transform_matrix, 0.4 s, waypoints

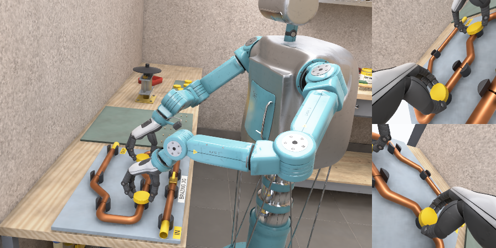R 544 -16 54, -1 -1 -100, 100 -3 -1, 41, tips 15 16 125, 24 72 126, 7 71 125. L 575 227 54, 1 -2 -100, -85 53 -2, 41, tips 15 -17 124, 24 -73 125, 6 -73 125. Base. Camera 697 1101 634, -24 -90 -37, -97 23 8
right matrix: 0.035 0.999 -0.007 0.544 0.999 -0.035 -0.014 -0.016 -0.014 -0.006 -1.000 0.054; gripper: 0.041; thumb: 0.015 0.016 0.125; index: 0.024 0.072 0.126; middle: 0.007 0.071 0.125
left matrix: -0.531 -0.847 0.015 0.575 -0.848 0.530 -0.021 0.227 0.010 -0.023 -1.000 0.054; gripper: 0.041; thumb: 0.015 -0.017 0.124; index: 0.024 -0.073 0.125; middle: 0.006 -0.073 0.125
base: 0.000 0.000 0.000

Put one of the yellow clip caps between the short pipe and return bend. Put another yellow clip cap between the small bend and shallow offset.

right matrix: 0.036 0.999 -0.012 0.543 0.999 -0.036 -0.010 -0.016 -0.011 -0.011 -1.000 0.053; gripper: 0.026; thumb: 0.016 0.031 0.123; index: 0.024 0.065 0.125; middle: 0.006 0.065 0.124
left matrix: -0.530 -0.848 0.002 0.573 -0.848 0.530 -0.018 0.228 0.015 -0.011 -1.000 0.052; gripper: 0.027; thumb: 0.015 -0.031 0.122; index: 0.024 -0.066 0.124; middle: 0.006 -0.067 0.124
